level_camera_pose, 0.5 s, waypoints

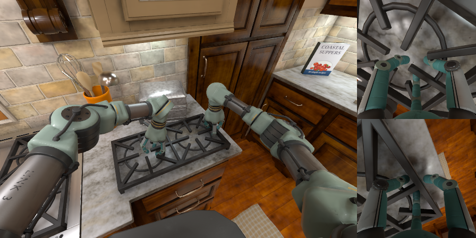R 182 563 548, 11 99 5, 81 -6 -58, 34, tips 0 -25 146, 22 13 147, -21 12 147. L -118 564 419, -23 97 -11, 8 13 99, 35, tips 0 26 147, 22 -12 147, -22 -13 147. Base. Head -14 41. Camera 591, 0 66 75, 100 0 0
R546641387511599505581494442034t500500500i500500500m500500500 L471641355477597489508513599035t500500500i500500500m500500500 B500500500 E500500

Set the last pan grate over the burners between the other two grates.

R546641387511599505581494442020t500507501i492495500m507496500 L471641355477597489508513599019t500490500i492504500m507505500
